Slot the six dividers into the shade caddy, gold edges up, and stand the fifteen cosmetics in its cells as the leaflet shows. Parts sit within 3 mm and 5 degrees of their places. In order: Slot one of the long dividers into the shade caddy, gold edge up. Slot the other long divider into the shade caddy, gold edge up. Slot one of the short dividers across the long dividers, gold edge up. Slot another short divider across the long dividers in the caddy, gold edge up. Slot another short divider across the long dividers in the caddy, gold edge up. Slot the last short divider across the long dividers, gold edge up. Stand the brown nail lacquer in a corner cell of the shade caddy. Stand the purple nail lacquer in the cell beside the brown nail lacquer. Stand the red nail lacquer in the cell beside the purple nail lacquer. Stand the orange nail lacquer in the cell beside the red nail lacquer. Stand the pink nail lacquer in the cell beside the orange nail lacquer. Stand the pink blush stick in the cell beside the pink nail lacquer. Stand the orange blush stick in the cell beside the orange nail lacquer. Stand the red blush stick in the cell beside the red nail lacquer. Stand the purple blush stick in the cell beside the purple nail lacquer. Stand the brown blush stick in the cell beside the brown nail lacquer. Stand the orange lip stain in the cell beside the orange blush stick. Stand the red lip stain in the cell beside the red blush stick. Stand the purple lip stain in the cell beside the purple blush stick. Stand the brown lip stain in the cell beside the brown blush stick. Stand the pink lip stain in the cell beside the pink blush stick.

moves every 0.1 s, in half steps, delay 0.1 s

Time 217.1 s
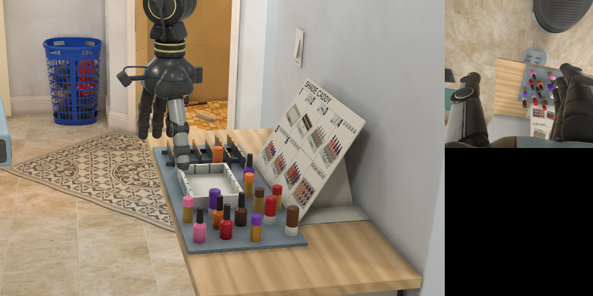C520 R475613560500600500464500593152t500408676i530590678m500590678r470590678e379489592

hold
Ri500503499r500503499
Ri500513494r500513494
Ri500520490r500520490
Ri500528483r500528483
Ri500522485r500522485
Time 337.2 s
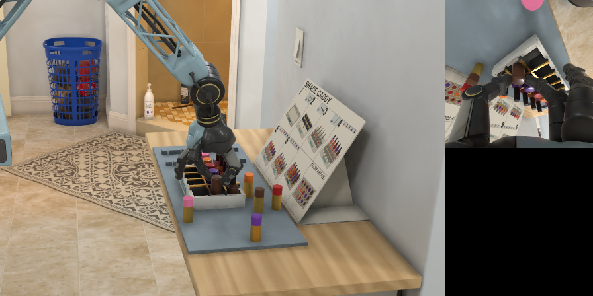C520 R500662638513594532412495548023t500475676i530594676m500522678r470600675e417517577

Rt500499500m500501500
R500504500
Rt500499500m500501500
R500500500t500499500
R500492500t500497500m500503500
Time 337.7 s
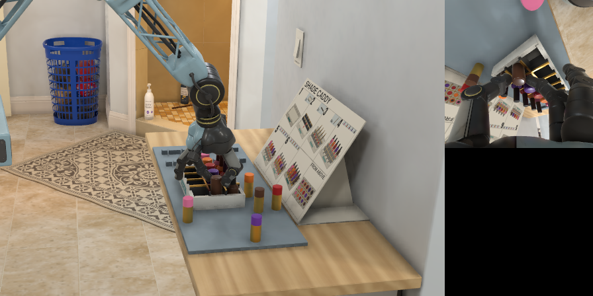C520 R500662638513594532412495548026t500474676i530594676m500524678r470600675e418518577

R500484500t500498500m500502500
R500468500i500502499r500502499
R501452502500504500500i500515492m500501500r500513492
R513438513497518503500t500499500i500520489r500514491
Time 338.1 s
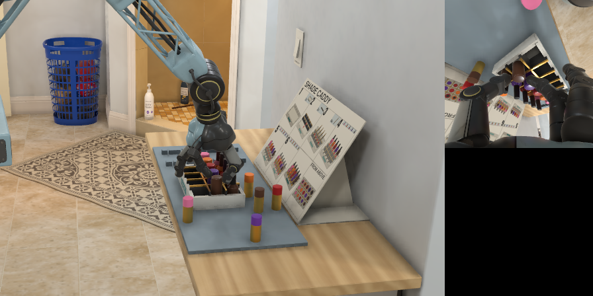C520 R500659638513594532413496548031t500472676i530595676m500526678r470600675e416516577

R526436523495534504500i500517490m500501500r500514491
R534452532492546506500i500514490r500512491
R538474531492550506500i500512491r500511491e510476575
R541488531494552508500r500508493e522496555
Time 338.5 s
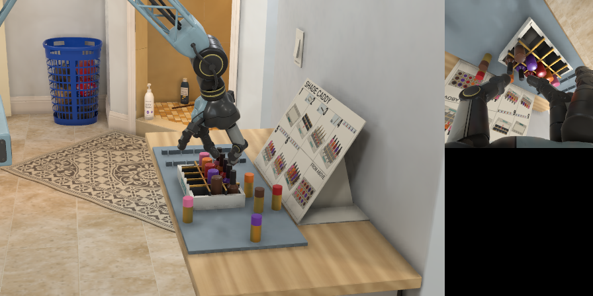C520 R504647642517595526425495566032t500471676i530615665m500527678r470616664e412507589

R540500530494552508500i500505496e530506546
R541506531494552508500e535510552
R541514534495552507500r500501499e539512564
R540520530496550508500
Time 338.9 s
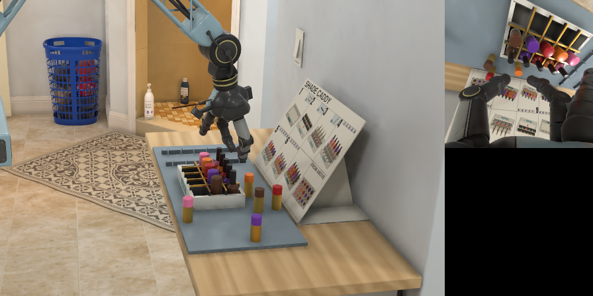C520 R513646648519597515455495589033t500471676i530624658m500527678r470624657e418508600

R534534526496544508500
R528546521497536505500
R517546512498522501500
R505536503
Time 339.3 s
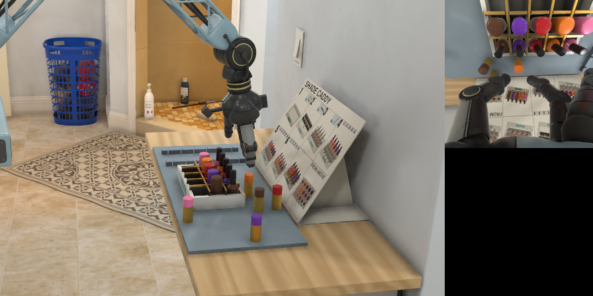C520 R520653653517598507487495599033t500471676i530624657m500527678r470624657e427512612

R500520500
R498508501500500500500
hold
hold
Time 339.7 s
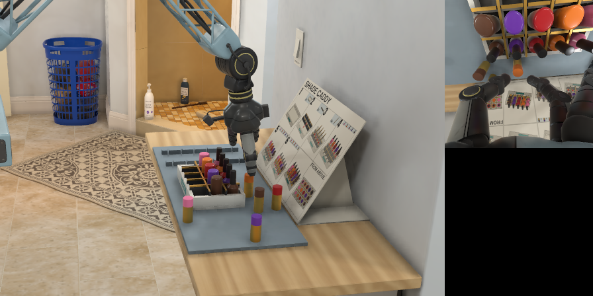C520 R521658654517598507490495599033t500471676i530624657m500527678r470624657e430514615

hold
hold
R499498498
hold
hold
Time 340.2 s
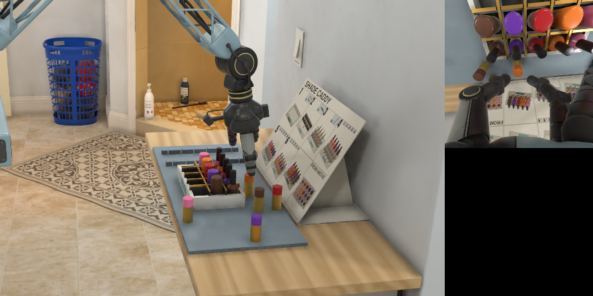C520 R521658654517598507490495599033t500471676i530624657m500527678r470624657e430514615

R498500501
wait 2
R502520499
R502540499t500501500m500498500
R500540500t500505500m500495500
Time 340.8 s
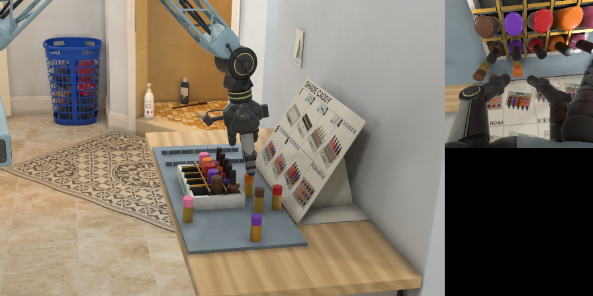C520 R521659654517598507490495599033t500471676i530624657m500527678r470624657e430515615

R500522500
R498506501t500505500m500495500
Rt500501500m500499500
Rt500504499i500499501m500494498r500498502
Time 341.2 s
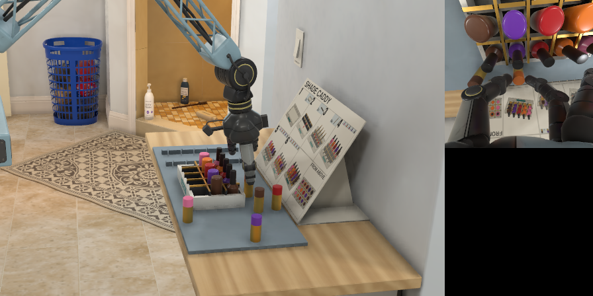C520 R521665654517598507491495599024t500475676i530624657m500522678r470624657e433518615

R500496500t500508498i500495504m500487496r500493506
R500480500t500511496i500493506m500482493
R498458501i500493506m500484494r500492506
R491430505500496500500t500512496i500492506m500484494r500492506
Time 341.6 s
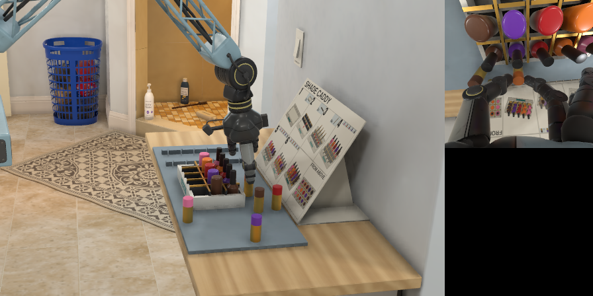C520 R521663654517598507491495599019t500477676i530620661m500519677r470619661e432517615

R482412507498494501500i500492506r500492506
R468408511498490501500i500492506r500492505
R451412516500482500500i500492505r500492505
R434428523500476500500r500492505
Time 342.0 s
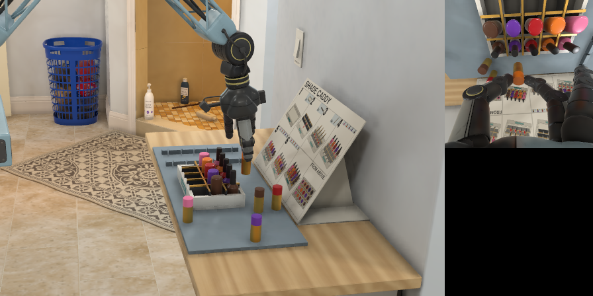C520 R517647655517598507486496599019t500477675i530612668m500519677r470610668e422508614

R419446527501472502500i500497502r500492505
R410472532501468502500i500495503r500492504
R406496530500466503500
R410524529500466503500i500498501
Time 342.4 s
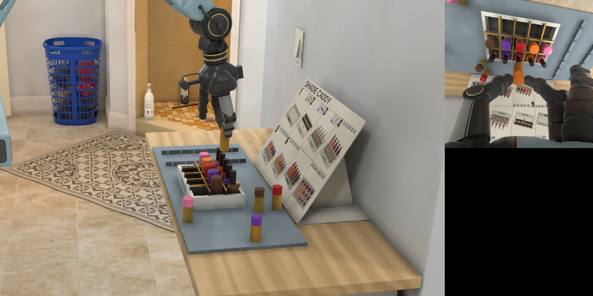C520 R504636660516598509470496595019t500477675i530606671m500519677r470602673e408498612

R422542528501470502500i500499500r500496501
R441554520501480502500
R462556513501488502500i500498501r500498501
R481550508501494502500i500496502
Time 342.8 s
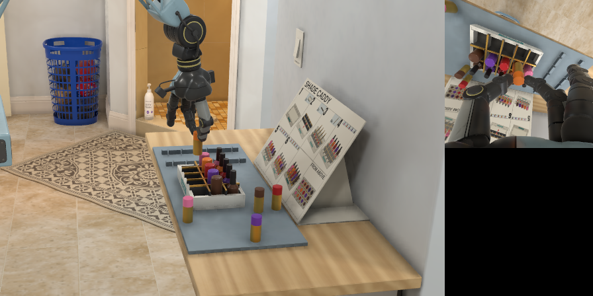C520 R485643666513598512448496585019t500477675i530602673m500519677r470595676e405496612

R491538502
R497518500500498500500
hold
Ri500498501
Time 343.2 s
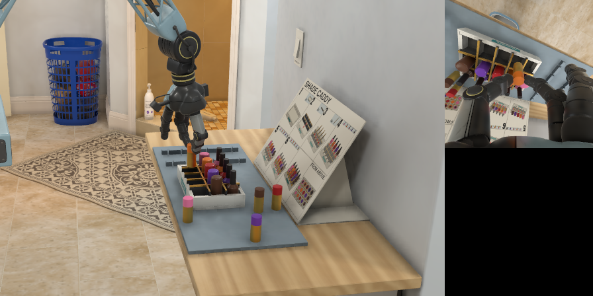C520 R482651667512598513446495584019t500477675i530598675m500519677r470595676e409499612

hold
R500504500
R500518500
R502534499
R500546500
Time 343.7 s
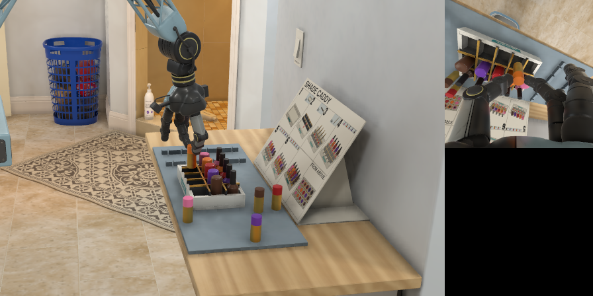C520 R482652667512598513445496584019t500477675i530597676m500519677r470595676e410499613

R500550500
R500540500
R500524500
R499510498
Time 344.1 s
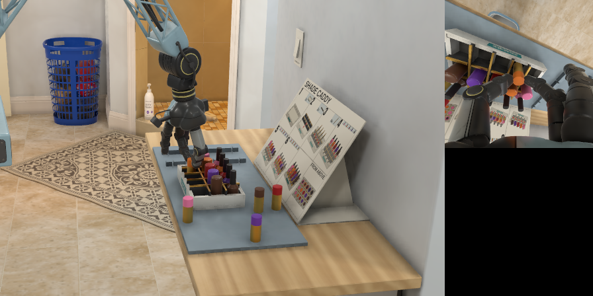C520 R483662667512598513445495584019t500477675i530597676m500519677r470595676e417504614

hold
hold
hold
R498502501t500506498m500492497
Rt500501500m500499500
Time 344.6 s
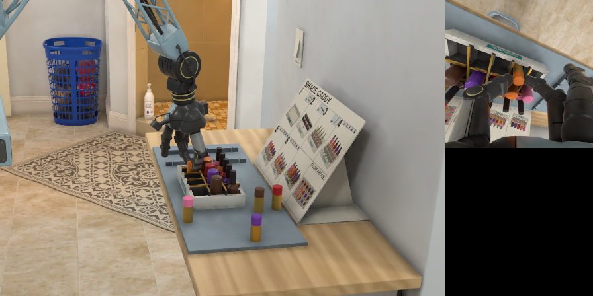C520 R483663667512598513445496584019t500477675i530597676m500519677r470595676e418504615

R500502500t500499500m500501500
Rt500499500
Rt500499500
Rt500498500m500501500
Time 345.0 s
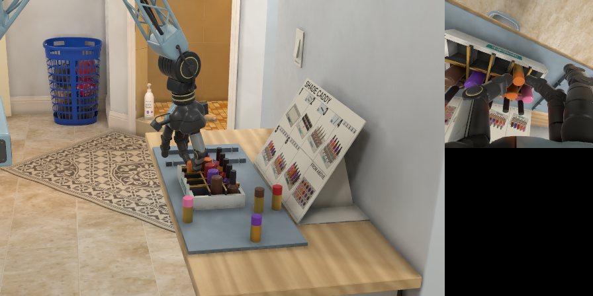C520 R483663667512598513445496584022t500476676i530597676m500522678r470595676e418504615

R500494500t500496500m500503500
R500484500
R500468500t500498500i500507497m500503500r500507497
R506452498i500516491r500517491
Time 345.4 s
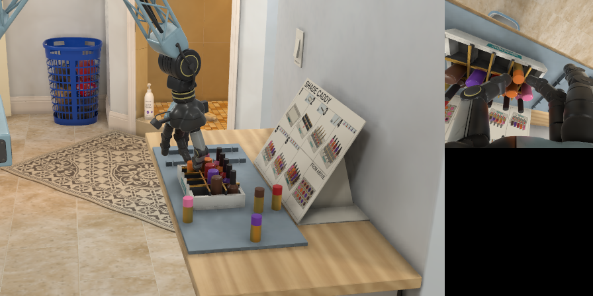C520 R483662667512598513445496584027t500473676i530597676m500524678r470595676e417504615

R530440483500500497500t500499500i500516490m500502500r500520488
R557438466502500496500i500511492m500502500r500519487
R580452453505500493500i500510492r500514489
R592470445506500495500t500499500i500511491r500509492
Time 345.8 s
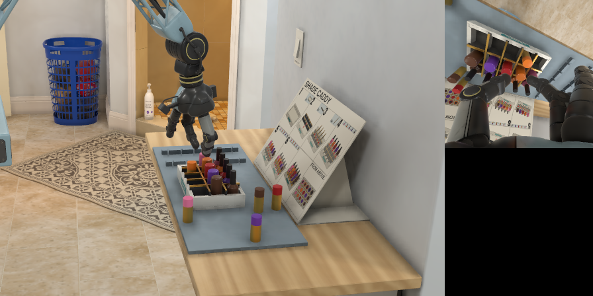C520 R490649662515598514445496584031t500472676i530613666m500526678r470617663e411501610

R597486442505500493500i500510492r500506495
R597496442506500492500
R595506443505500491500
R597512442505502491500
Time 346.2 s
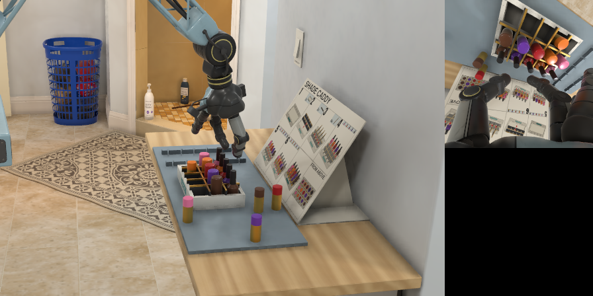C520 R510646651519597518445495583032t500471676i530624657m500527678r470625657e416507599

R595520446504502492500
R589526445504500492500
R576532454504500492500
R561536463504500492500
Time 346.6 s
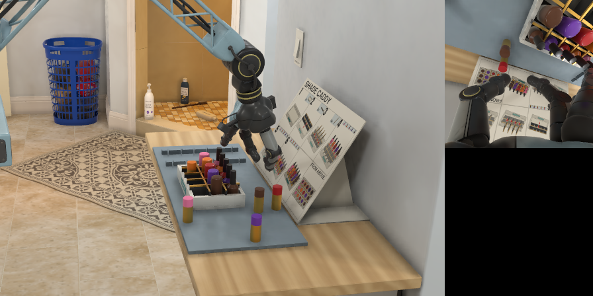C520 R530651639523595521445495583032t500471676i530625657m500527678r470625657e425518590

R541536477
R521532488
R507518496
R502506499
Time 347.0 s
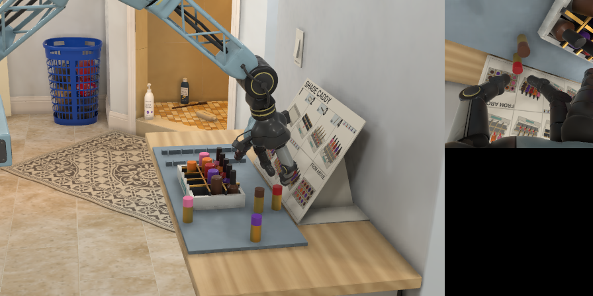C520 R538658635525594523444495583032t500471676i530625657m500527678r470625657e431527585

hold
hold
R500522503
R500542503t500501500m500499500
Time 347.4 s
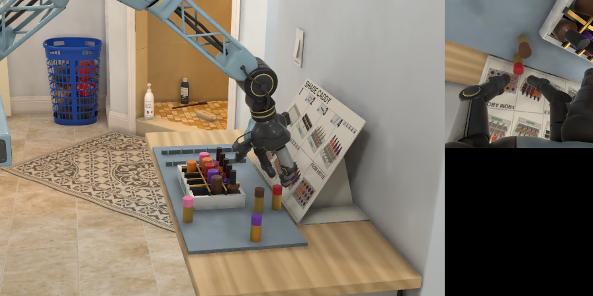C520 R538658635526594522445496583032t500471676i530625657m500527678r470625657e432527585

R501540502t500505500m500496500
R500522500
R499506498t500505500m500496500
R500502500t500504500m500496500
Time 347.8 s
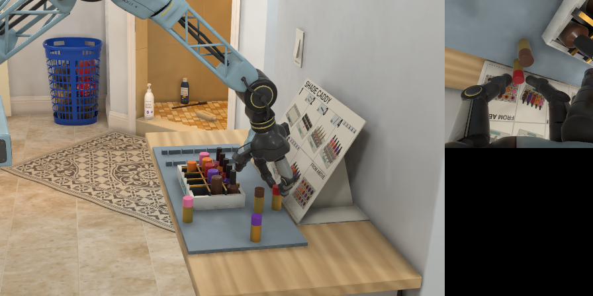C520 R538665635526594522445495583025t500475676i530625657m500524678r470625657e435530586

Rt500502499i500499501m500496499r500499501
R498496501t500506498i500495505m500490497r500494505
R498480501t500510496i500493506m500484494r500493506
R494458502t500511496i500492506m500484494r500492506
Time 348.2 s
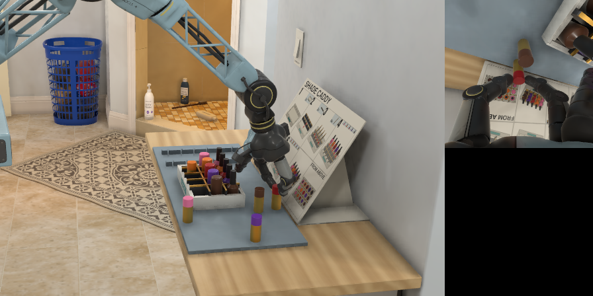C520 R538664635526594522445496583020t500477675i530623659m500521677r470622659e435530586

R481434508500498500500i500491507r500492506
R463420515500496500500i500494504r500492506
R447416523500492500500i500497502r500492505
R432424527500490500500i500499500r500492505
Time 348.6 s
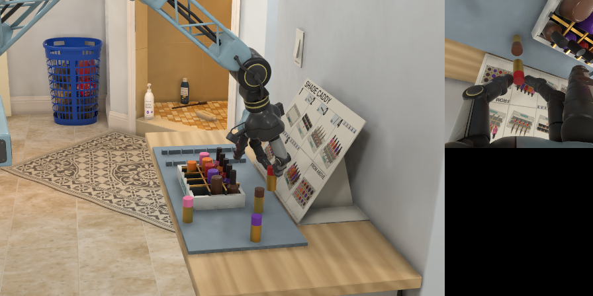C520 R533650637526594523443496582019t500478675i530608670m500520677r470612667e428522586

R420438532501488502500i500502499r500492505
R414448534501488502500r500492505
R408460536501486502500r500492505
R405472539501486502500r500492504
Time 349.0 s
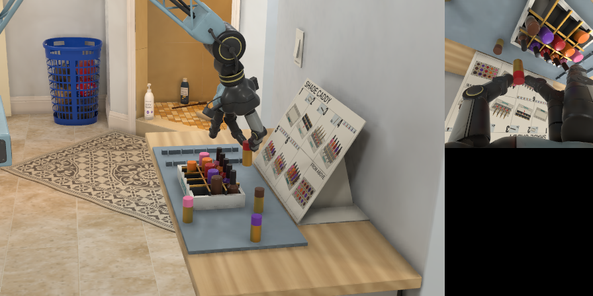C520 R516638644525594525437496577019t500478675i530606672m500520677r470603673e414510587

R404488540500486503500
R404500540501486502500
R409522538501486502500i500501499r500498501
R420540532501488502500
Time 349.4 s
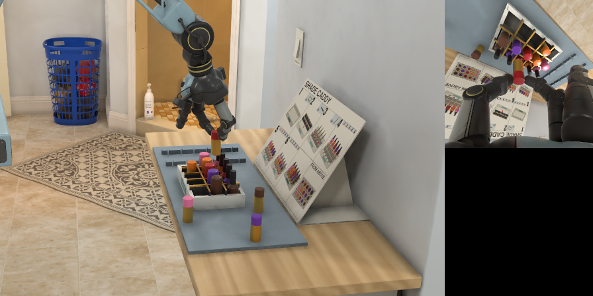C520 R496636652522594527429496571019t500478675i530607671m500520677r470596676e402501589

R442554524501490502500
R466556515501494502500
R484550505
R494540502
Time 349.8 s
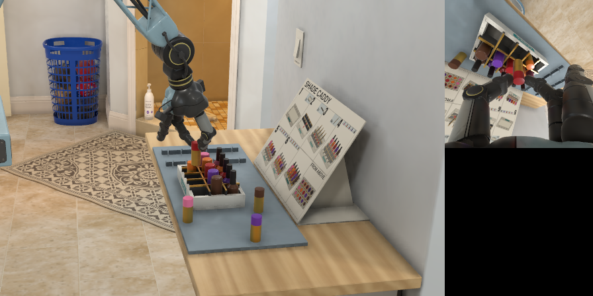C520 R485646656520594528426496567019t500478675i530604673m500520677r470595676e403501590

R497520500
R498506501
hold
hold
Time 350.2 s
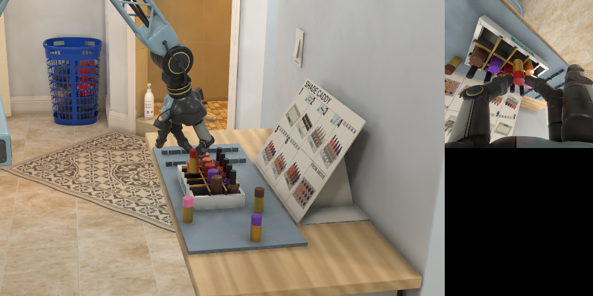C520 R484651656520594529425496567019t500478675i530603673m500520677r470595676e406503590

R502518499
R502536499
R500548500
R500548500
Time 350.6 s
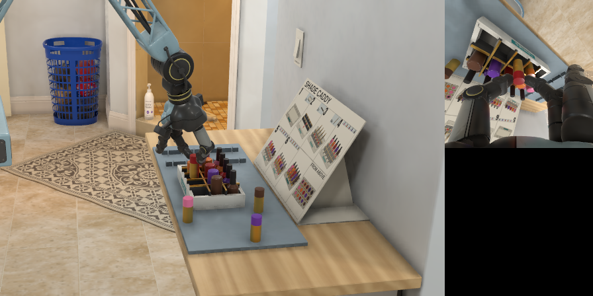C520 R485656656520594529425495566019t500478675i530603673m500520677r470595676e409505590

R497538500
R500524500
R500510500
hold
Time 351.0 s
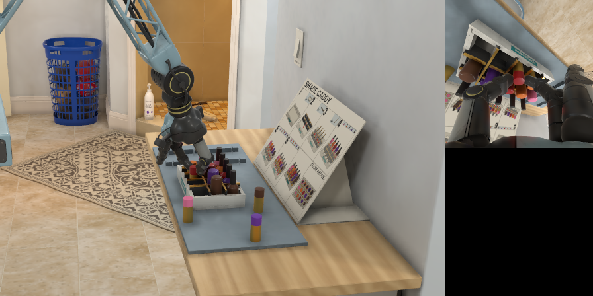C520 R485663656520594529425495566019t500478675i530603673m500520677r470595676e415508592

hold
hold
R499502498t500505499i500502499m500492498
R499504498t500501500i500501500m500499500
Rt500499500m500501500
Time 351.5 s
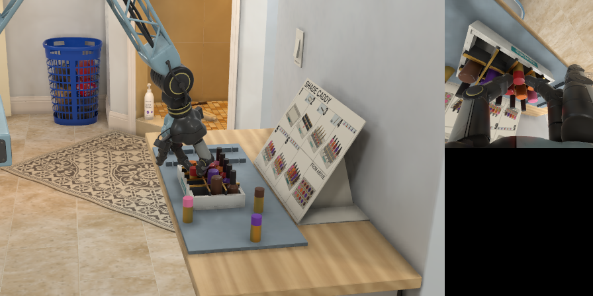C520 R485663656520594529425496567020t500477675i530603673m500520677r470595676e415508592

hold
Rt500499500i500499501m500501500
Rt500499500i500500501r500502499
R500494500t500499500i500502499m500501500r500504498
R500484500t500499500i500503498
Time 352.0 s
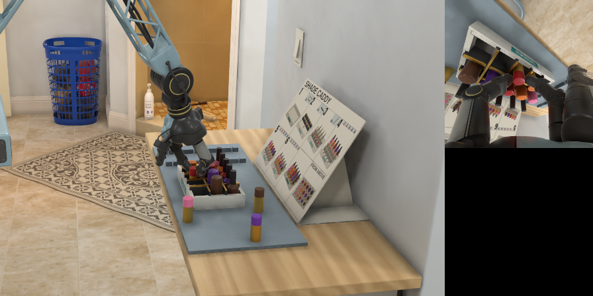C520 R485664656520594529425496567023t500476675i530604673m500522678r470595676e415508592

R502468499
R505454491t500498500i500506496m500501500r500507496
R517442470t500497500i500507495m500503500r500515491
R531438446t500496500i500514490m500504500r500519488
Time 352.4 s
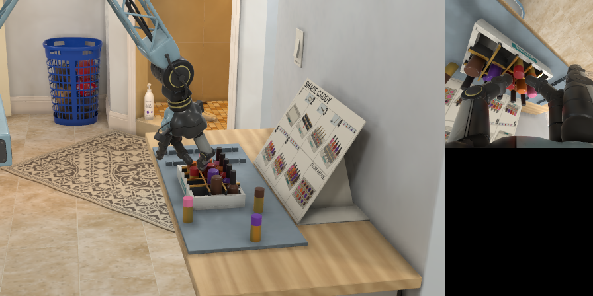C520 R485659656520594528426496567025t500475675i530604673m500523678r470599675e411506591

R546452424i500510493r500517488
R552470411r500512491
R555488406i500509492r500507494
R556498405i500506495r500504496
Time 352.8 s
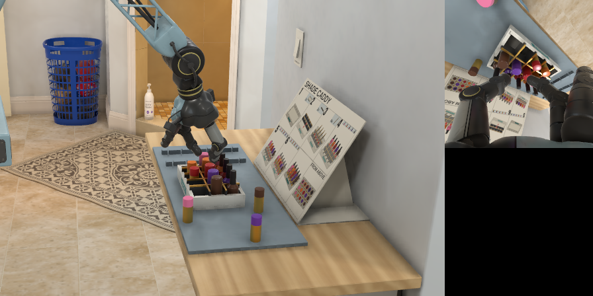C520 R493648641520594528425496566032t500471675i530616665m500527678r470620661e404507578

R556506405i500507494r500502498
R556512405i500504496
R556516405
R555520406i500501499
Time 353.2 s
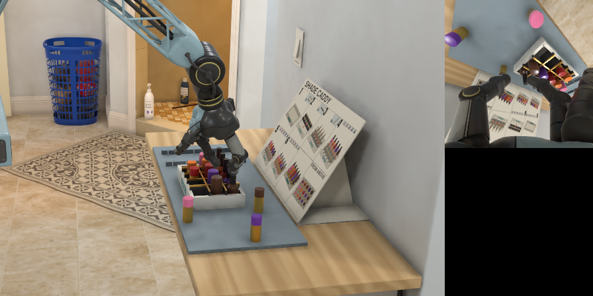C520 R505648621519594529425495566033t500471675i530624658m500527678r470624657e406516565

R552524409i500505496
R550526413i500505496
R543524423i500503497
R537524438
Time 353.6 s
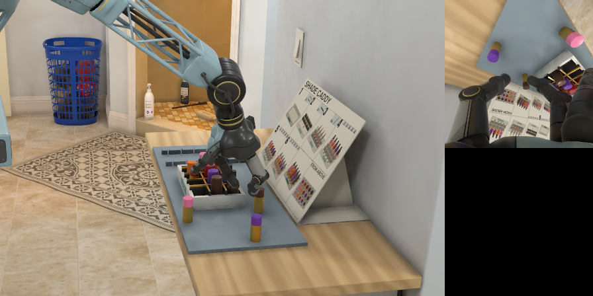C520 R515652604519594529425495566033t500471675i530624658m500527678r470624657e409527555

R527522457
R517520470497500500500i500503497
R509510485
hold
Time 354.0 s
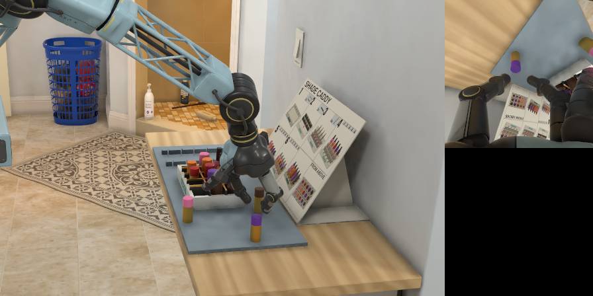C520 R522657592519594529425495566033t500471675i530622659m500527678r470624657e412534551

R500500500
hold
R500504500
R500520500
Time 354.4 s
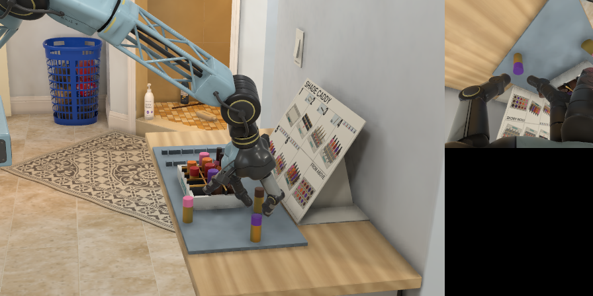C520 R523658591519594528425496566033t500471675i530622659m500527678r470624657e412535551

R500538500t500501500i500502498m500499500
R500538500t500504500m500496500
R500522500
R497508500t500504500i500503497m500496500
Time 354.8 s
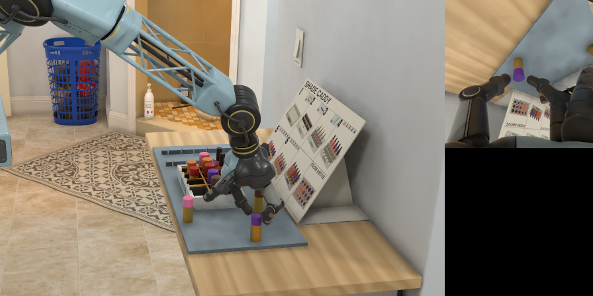C520 R523664591519594528425495566031t500472675i530622660m500526678r470624657e414538550

Rt500504500m500496500
R500500500t500499500m500500501
R500496500t500503500i500503498m500495499r500499502
R497482505t500507498i500499500m500489496r500495505
